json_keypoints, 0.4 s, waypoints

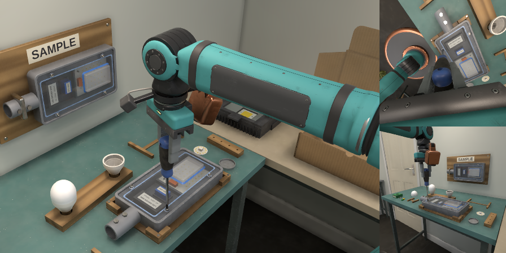R 361 138 217, 0 0 -100, 100 6 0, 31. Camera -264 468 751, 71 -43 -55, -49 -87 5
{"arm": {"points": [361.4, 137.4, 336.7, 335.2, 136.0, 216.8, 386.4, 139.1, 216.6]}}

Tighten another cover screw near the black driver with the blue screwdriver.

{"arm": {"points": [360.0, 137.1, 336.7, 350.8, 118.4, 216.7, 369.1, 156.0, 216.8]}}
